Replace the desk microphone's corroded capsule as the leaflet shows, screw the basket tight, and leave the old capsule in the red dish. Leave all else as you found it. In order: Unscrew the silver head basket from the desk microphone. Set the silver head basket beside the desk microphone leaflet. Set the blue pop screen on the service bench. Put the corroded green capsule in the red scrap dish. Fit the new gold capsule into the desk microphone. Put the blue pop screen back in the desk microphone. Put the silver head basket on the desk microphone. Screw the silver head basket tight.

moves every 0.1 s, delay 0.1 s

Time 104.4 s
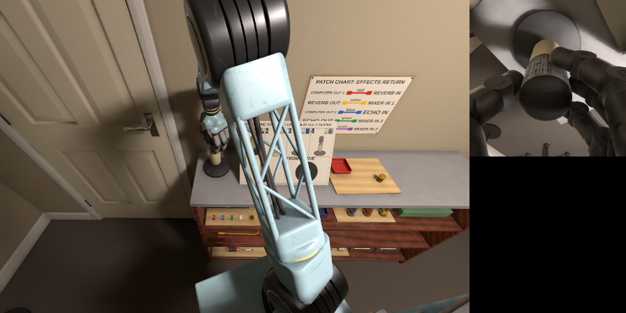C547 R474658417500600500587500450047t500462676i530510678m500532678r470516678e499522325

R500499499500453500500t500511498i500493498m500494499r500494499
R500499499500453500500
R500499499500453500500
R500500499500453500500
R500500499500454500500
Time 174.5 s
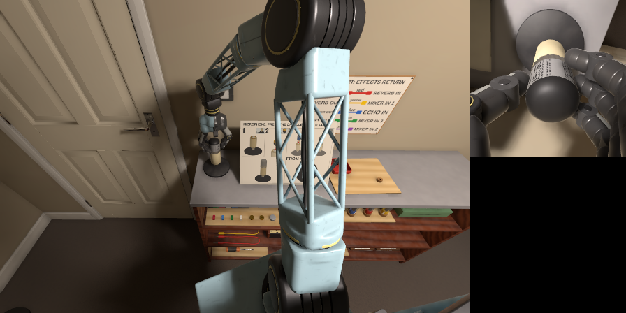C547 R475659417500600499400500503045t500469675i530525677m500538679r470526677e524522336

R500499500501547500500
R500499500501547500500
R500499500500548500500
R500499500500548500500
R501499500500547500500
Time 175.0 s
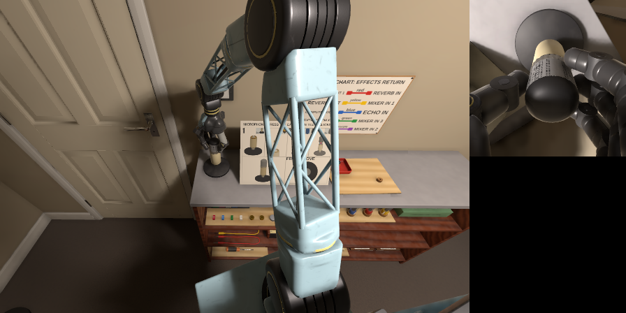C547 R474659416500600500438500579045t500468676i530525677m500537679r470526677e517521332

R501499500500547500500
R501499500500547500500
R500499500500547500500
R500499500500547500500
R501499501500547500500
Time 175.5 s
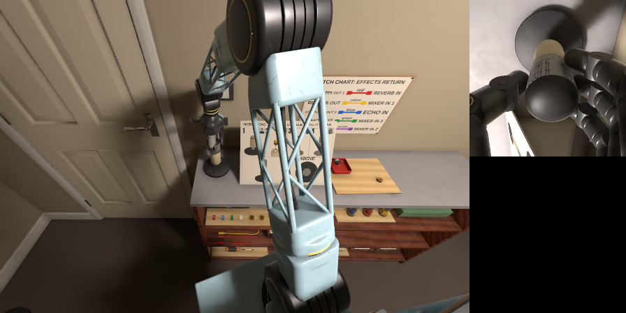C547 R474659416500600500520500598045t500468676i530525677m500537679r470526677e510521329

R501499501500547500500
R501499501500548500500
R501499500500548500500
R501499500500547500500
R501499501500547500500
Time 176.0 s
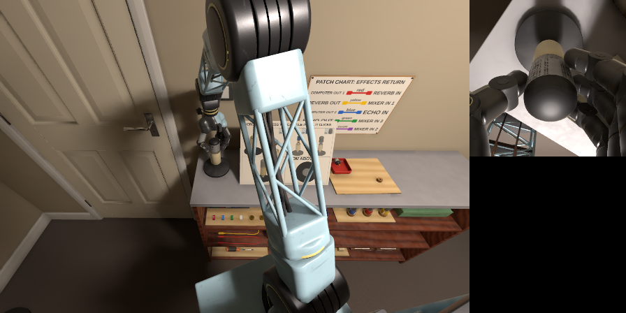C547 R473659416500600500588500548045t500467676i530525677m500536679r470526677e503521326

R501499501500547500500
R501499501500547500500
R501499501500547500500
R501499501499547500500
R501499501500547500500
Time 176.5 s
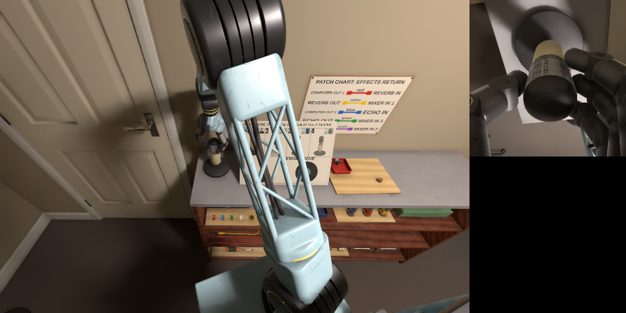C547 R474659417500600500593500464045t500467676i530525677m500536679r470526677e495523324

R501499501500547500500e488503496
R502499501500547500500
R502499501500541500500
R501499500500533500500
R501499500500520500500
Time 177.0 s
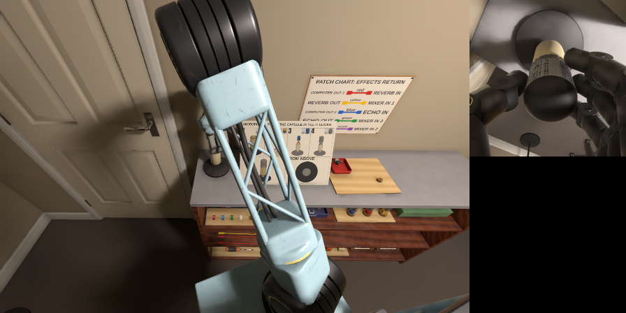C547 R474659417500600500542500409045t500467676i530525677m500536679r470526677e488525322

hold
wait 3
Rt500506499m500493498
Rt500501500m500499500
R500499500500499500500t500499500i500501500m500501500r500501500
hold
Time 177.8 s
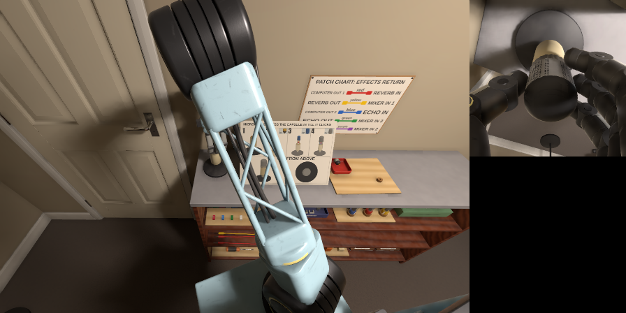C547 R474659418500600500536500407048t500466676i530525677m500537679r470526677e487525322

R500499500500499500500t500499500i500502500m500501500r500502500
R500499500500498500500t500499500i500502500r500502500
R500500500500495500500t500495500i500505500m500504500r500505500
R500500500500491500500t500492500i500511501m500506499r500510501
R500500499500481500500i500512501r500511501
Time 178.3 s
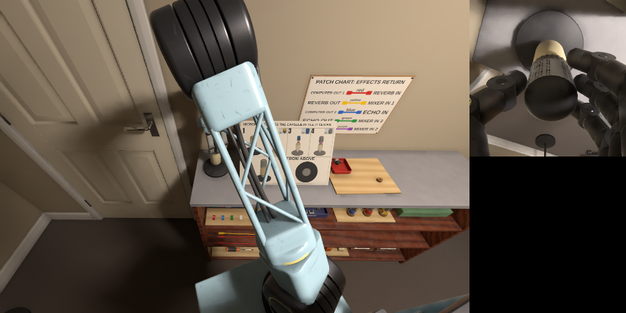C547 R474659418500600500543499410055t500462676i530531677m500541679r470531677e488525322

R500500498500469500500m500502499r500509501
R501500498500460500500i500505500m500499499
R500500499500455500500m500497500
R500500499500453500500m500498500
R501499499500453500500r500501500
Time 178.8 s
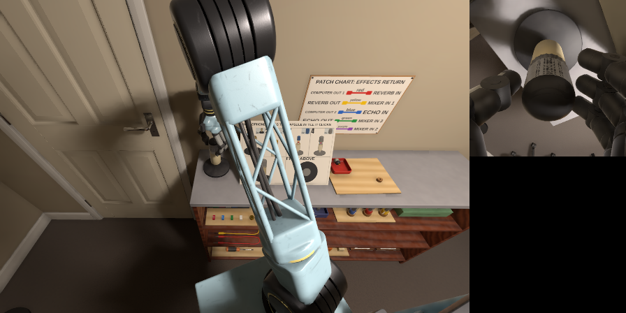C547 R474659417501600500592499461060t500458676i530540678m500541678r470540678e495523324

R502499499500453500500
R501500500500454500500
R501501500500454500500
R501500500500454500500
R501499500500454500500
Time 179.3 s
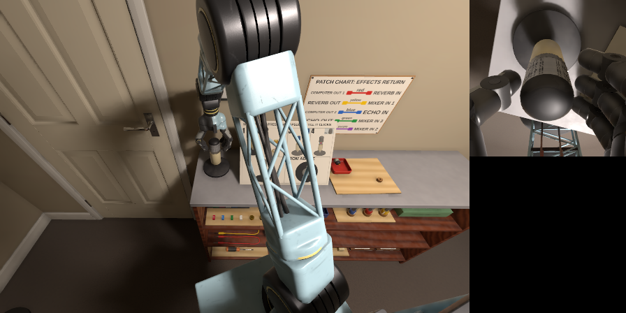C547 R474659417501600500590499544060t500458676i530540678m500541678r470540678e503522327

R500499500500454500500
R500500500500454500500
R500500500500454500500
R500500500500454500500
R500500500500454500500
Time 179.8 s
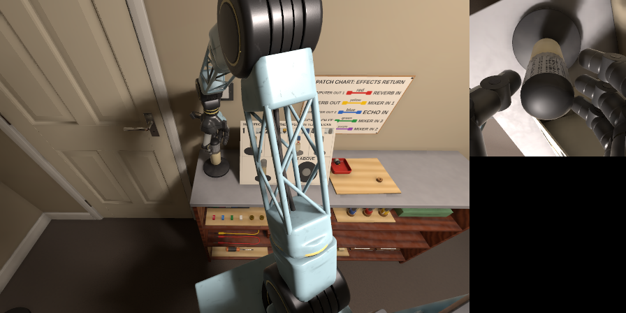C547 R474659417500600501526499596060t500458676i530540678m500541678r470540678e509521329

R500500500500454500500
R500500500499454500500
R500500500500454499500
R501500500500454500500
R500500500500454500500
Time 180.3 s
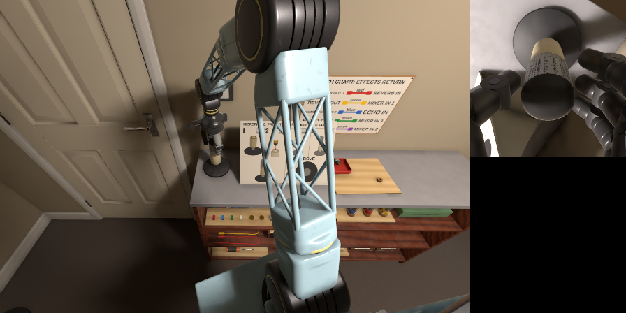C547 R474659417500600500445500583060t500458676i530540678m500541678r470540678e516521332

R501500501500454500500
R500500500500454500500
R500500500500454499500e517503508
R500500500500453499500
R500500501500454500500
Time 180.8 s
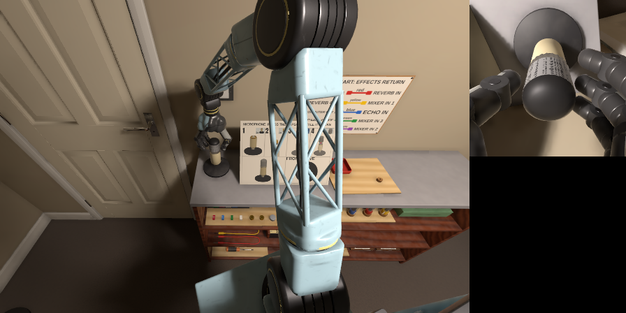C547 R474658417500600500401500513060t500458676i530540678m500541678r470540678e524522336

R500500500499454500500
R500500500500453500500
R500500500500452500500
R500500500500452500500
R500501501500452499500
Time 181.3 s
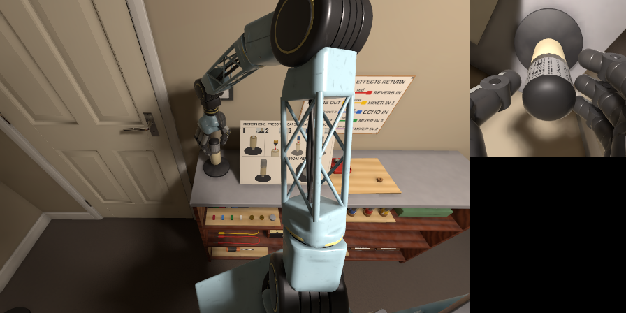C547 R474658417500600500426500433060t500458676i530540678m500541678r470540678e532524340

R500501501500452499500
R500500501500452500500
R500500501500452500500
R500500501500452500500
R499500501500452500500
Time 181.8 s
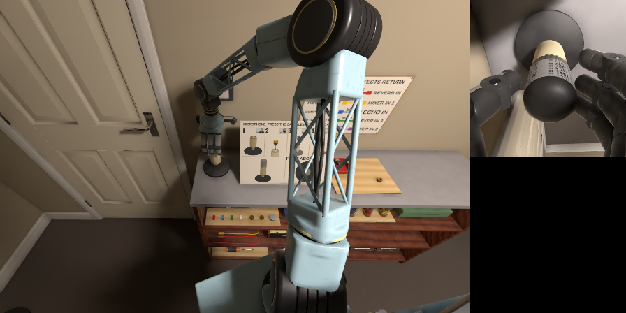C547 R474658417500600500506500400060t500458676i530540678m500541678r470540678e541528345

R499500500499456500500
R499500501499464500500
R498500500500476500500
hold
R500500499500498500500
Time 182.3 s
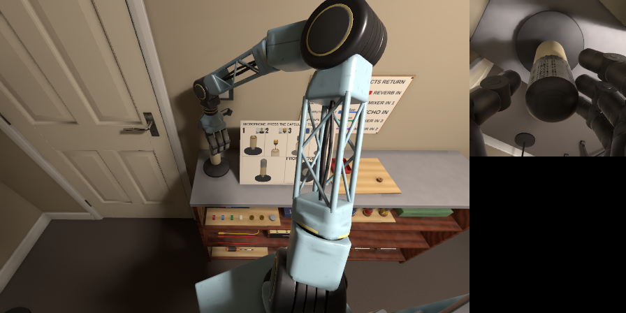C547 R473658418500600500557500418060t500458676i530540678m500541678r470540678e546531349

R500500500
hold
Rt500504500i500497500m500496500r500497500
Rt500507500i500493500m500493500r500493500
Rt500511500i500490500m500490500r500490500
Rt500512500i500489500m500499500r500488500
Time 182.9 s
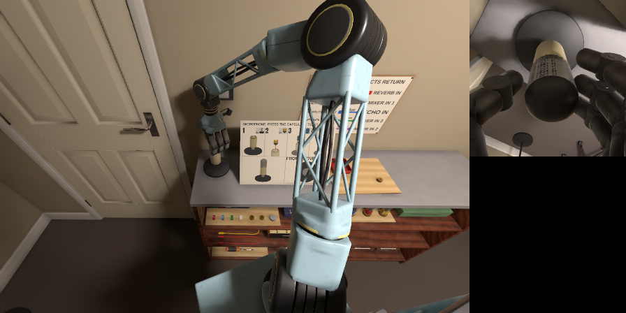C547 R473658418500600500557500418051t500463676i530534678m500538679r470535678e546531349

Rt500512499i500488500m500501499r500488500
Rt500500499i500488500m500501499r500488500
Rt500502499i500493500m500498499r500493500
Rt500510497i500499499m500492499r500499499
Rt500521494i500498498m500488498r500497498
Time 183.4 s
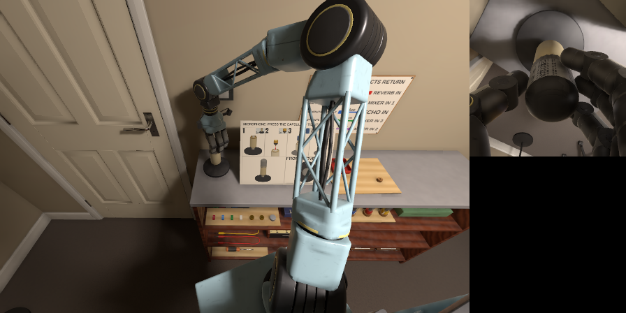C547 R473658418500600500557500418048t500468676i530521678m500539678r470522678e546531349

hold
R501500499500507500500t500521493i500496498m500487498r500494498
R501500499500520500500t500523492i500495498m500485497r500493497
R502500499500533500500t500525491i500495498m500483497r500492497
R502500499500543500500
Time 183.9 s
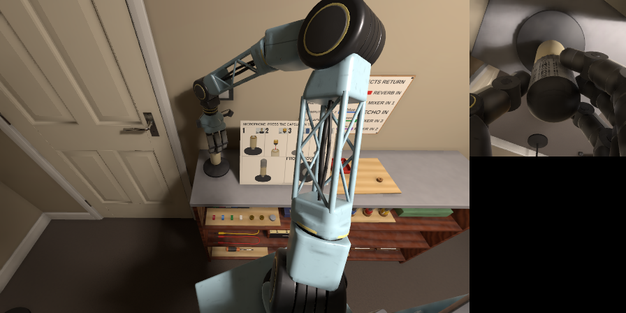C547 R473659418500600500534500406045t500471676i530520676m500539678r470522677e544530347

R502500499500549500500
R502500498500550500500
R502500498501549500500
R501500498501548500500
R501500498500548500500
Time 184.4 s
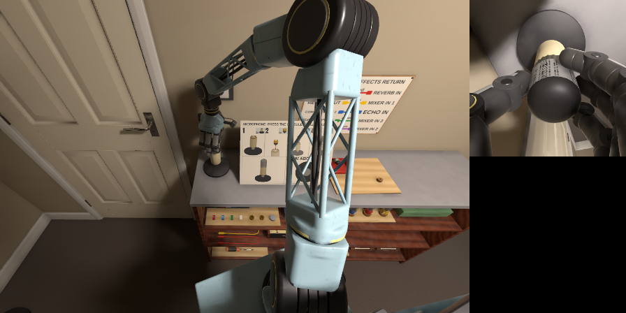C547 R474659418500600500449500414045t500471676i530520676m500539678r470522677e534525342

R500500498500548500500
R500500498500549500500
R500500498501549500500
R499500499501548500500
R499499499500548500500
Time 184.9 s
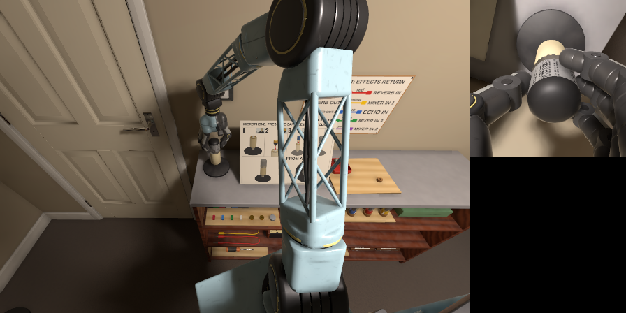C547 R475659417500600500400500493045t500471676i530520676m500539678r470522677e526523337

R499499499500548500500
R498500500500548500500
R498499500501548500500
R498499501501548500500
R498499501501547500500
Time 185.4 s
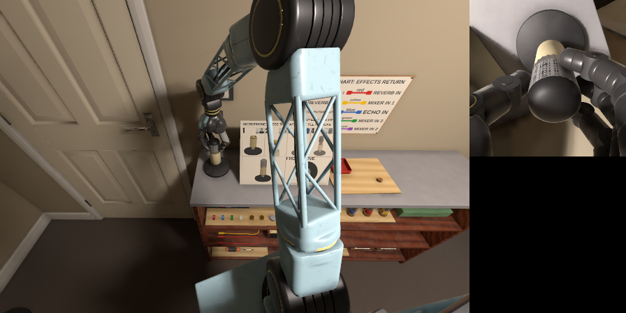C547 R475659416500600500424500565045t500471676i530520676m500539678r470522677e519521333

R499499501500547500500
R499499502500547500500
R499499502500547500500
R499499502501546500500
R500499502501546500500
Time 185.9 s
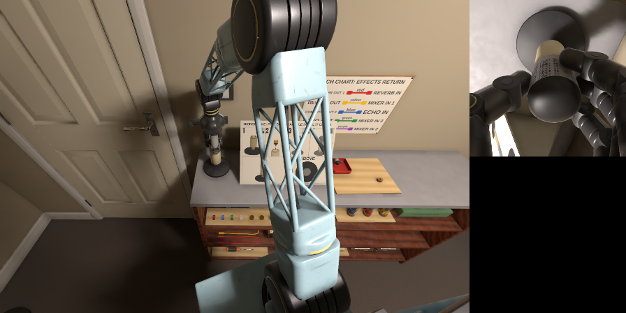C547 R474659415500600500498500600045t500471676i530520676m500539678r470522677e512521330

R500499503500547500500
R501499503500547500500
R501499503500547500500
R502499503500547500500
R502499503500547500500
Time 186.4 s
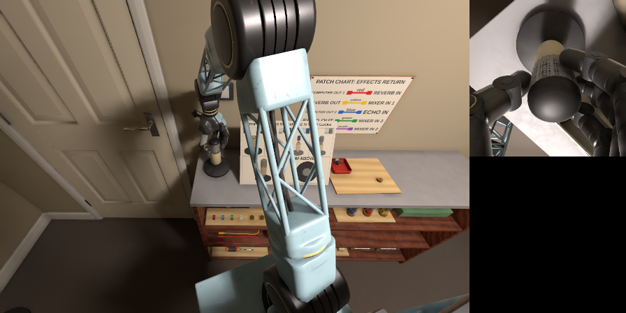C547 R473659416500600500574500567045t500471676i530520676m500539678r470522677e505521328

R502499502500548500500
R503499502500547500500
R503499502500545500500
R503499501500539500500
R503499501500532500500
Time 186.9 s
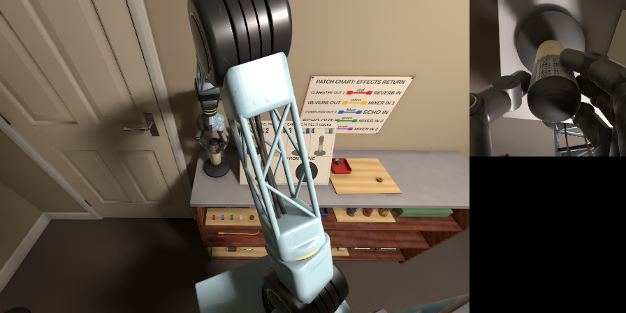C547 R473659417500600500600500494045t500471676i530520676m500539678r470522677e497523325

R503499500500525500500
R503499500500520500500
R503499499500517500500m500482496
R503499499500514500500
R503499499500512500500
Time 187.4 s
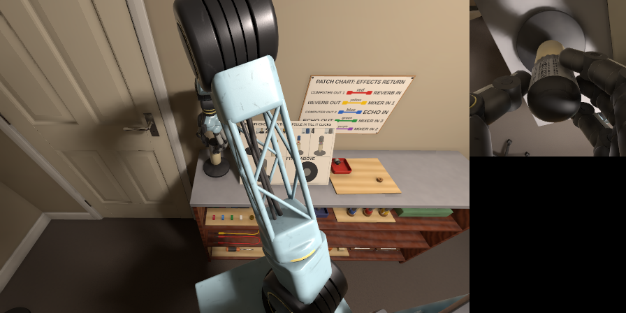C547 R473659417500600500591500459045t500471676i530519676m500539678r470522677e494523324

R503499499500511500500
R503499499500509500500
R503499499500506500500
R503499499500504500500
R503499499500504500500
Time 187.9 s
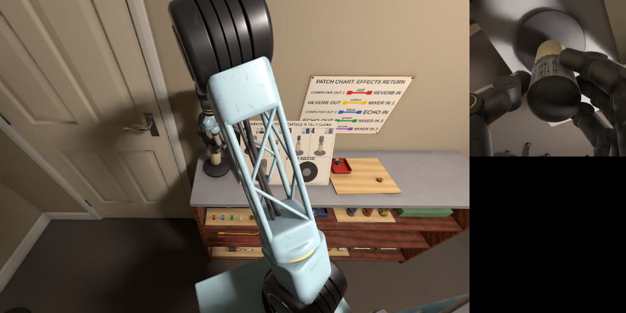C547 R473659417500600500586500448045t500471676i530519676m500539678r470522677e493524324

R503499499500505500500
R503499499500505500500
R502499499500504500500
R502499499500504500500
R503499499500504500500
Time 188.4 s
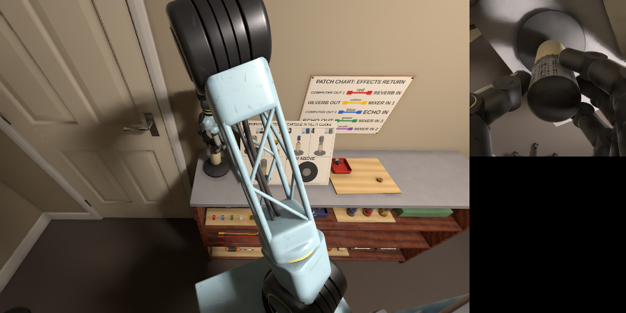C547 R473659418500600500582500443045t500471676i530519676m500539678r470522677e492524324

R503499499500504500500
R503499499500504500500
R502499499500505500500
R502499499500505500500
R500500500500500500500i500498500m500482496r500493498
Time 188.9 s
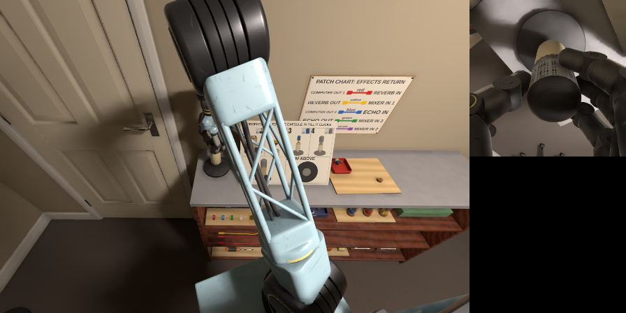C547 R473659418500600500579500439044t500472676i530519676m500539678r470522677e492524324

hold
R501499499
hold
hold
R500500500500500500500
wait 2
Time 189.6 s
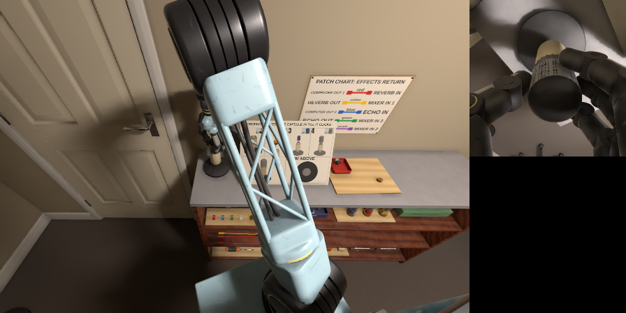C547 R473659418501600500581499441044t500472676i530520676m500540678r470522677e491524324

Rt500522491i500496498m500480495
hold
R501499499t500512496i500498499m500490498r500497499
Rt500500501i500500501m500500501r500499500
Rt500499500m500501500r500501500
Ri500501500
R501500499500499500500t500500499i500502500m500501500r500501500
Rt500500499i500503500m500501500r500502500
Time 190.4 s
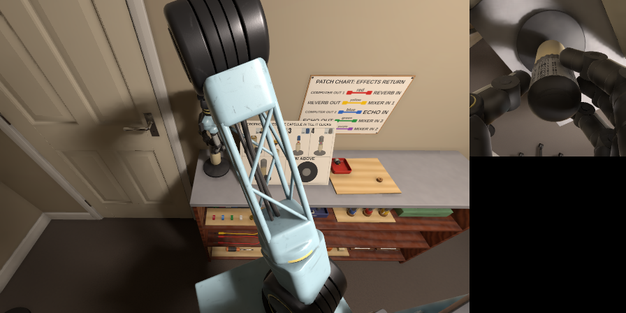C547 R473659418500600500581500441049t500469676i530521676m500541678r470523677e492524324

Rt500496499i500507500m500505500r500506500
R500500500t500490500i500517501m500508500r500515501
Rt500485500i500521501m500510500r500516501
Rt500486500i500517501m500511500r500515501
Rt500488500i500513501m500511500r500513500
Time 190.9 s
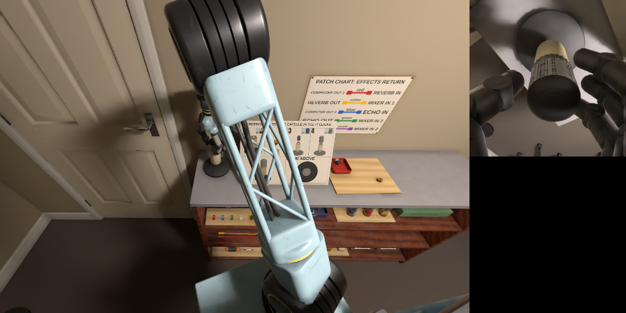C547 R473659418500600500581499441072t500457676i530541678m500552679r470539678e492524324

R500498500t500490500i500511500m500512499r500512500
R500491500t500489500i500511500m500512500r500512500
R500482500t500491500i500509500r500509500
R500472500i500505500m500503500
R501466498501498501500
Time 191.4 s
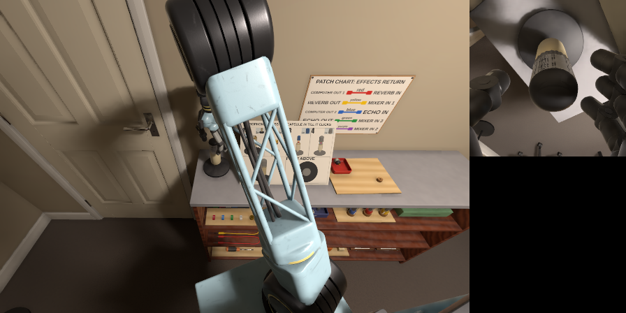C547 R473652418500600500581500441099t500444676i530555678m500566679r470554678e493522321

R503464494504492502500m500498500
R505466489508485502500m500498500
R507472485511479502500m500497500
R508479482513476503500m500497500
R510483480515475502500m500497500
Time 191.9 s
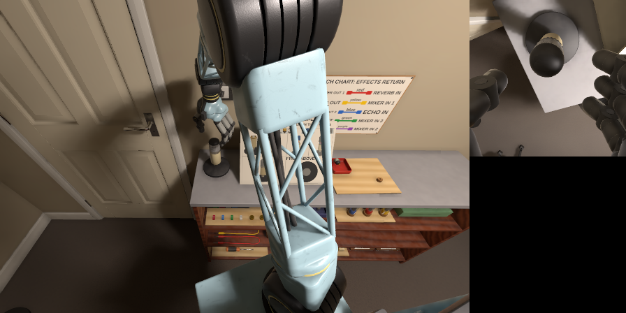C547 R475637412494599514594510468097t500443676i530555678m500563678r470555678e508512305

R510485480516475500500m500497500
R509486479516476499500m500497500
R509487480516476498500m500497500
R510486478516477497500m500497500
R509487478516479496500m500496500
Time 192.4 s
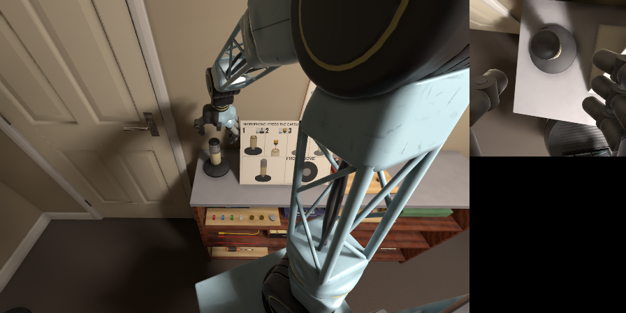C547 R480629402484591538598511516093t500443676i530555678m500559678r470555678e529505284

R508489481513484496500
R507491486509489497500
R504495492
R501499497501498500500
R500501501500500500500
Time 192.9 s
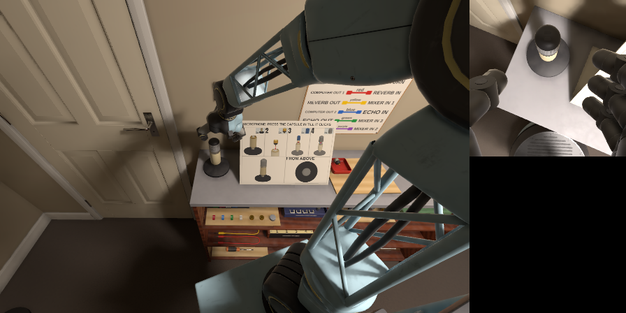C547 R483625396480586547594503534091t500442676i530555678m500556678r470555678e540505274

R500500501
hold
hold
hold
hold
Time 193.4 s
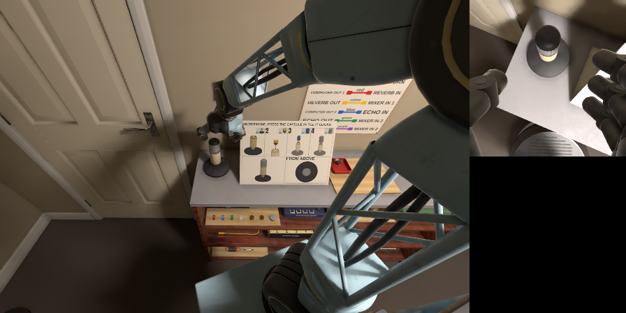C547 R483625396480586547594503534090t500442676i530555678m500556678r470555678e539505274

hold
hold
hold
hold
hold
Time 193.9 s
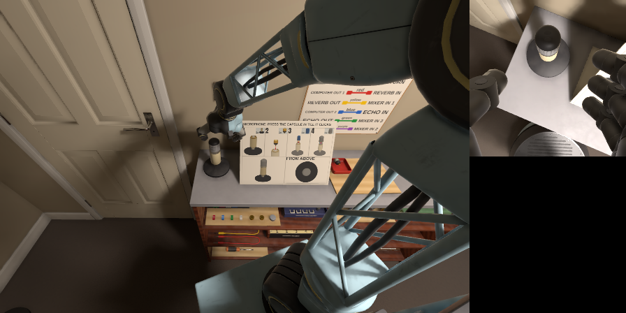C547 R483625396480586547594503534090t500442676i530555678m500556678r470555678e539505274

done
